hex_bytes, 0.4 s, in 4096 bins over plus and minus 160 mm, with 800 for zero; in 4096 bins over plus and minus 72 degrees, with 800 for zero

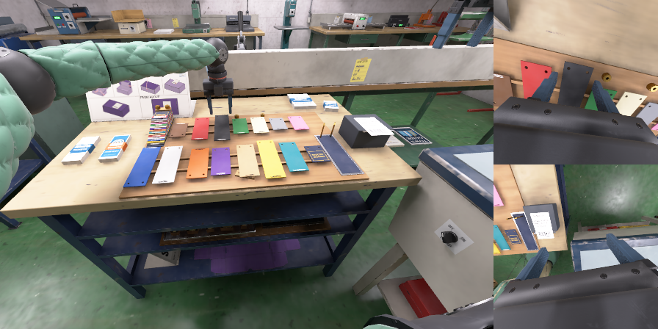R 564 91 607, 0 100 0, 97 0 24, 110. L -107 350 746, 0 100 0, 99 0 10, 66. Camera 400, 0 65 76, 100 0 0

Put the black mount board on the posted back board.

7FF80180080080080000080781387A80080080065F
